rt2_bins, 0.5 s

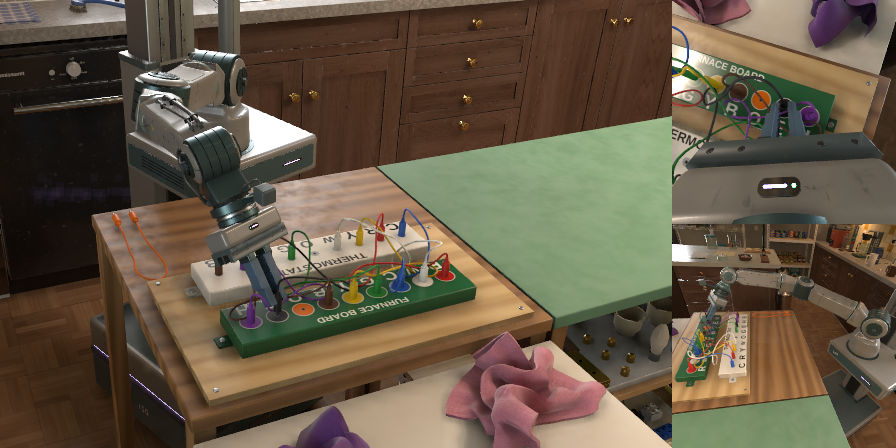R 722 -434 70, 56 4 -82, 6 -100 -1, 11. Base. Camera 1477 -1138 770, -59 65 -49, 72 69 5

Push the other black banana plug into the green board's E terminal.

0 129 128 118 128 128 128 255 128 128 128
